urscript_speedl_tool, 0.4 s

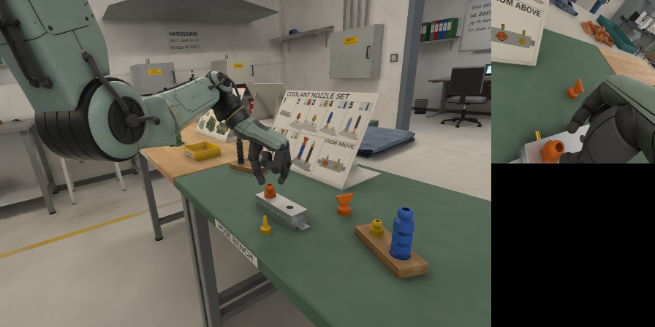R 47 269 645, 1 100 -1, 96 -1 -27, 16, tips 15 31 148, 23 80 150, 8 54 77, -14 52 68. Camera 1200, -3 33 94, 100 8 0

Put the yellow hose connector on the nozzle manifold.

speedl(in_tool([-0.074, 0.157, -0.055, 0.00, 0.01, -0.70]), a=5)
rq_move(199)
set_thumb([0.008, -0.006, 0.000])
set_index([-0.005, 0.010, -0.002])
set_middle([0.000, 0.000, 0.022])
set_ring([0.002, -0.007, 0.025])
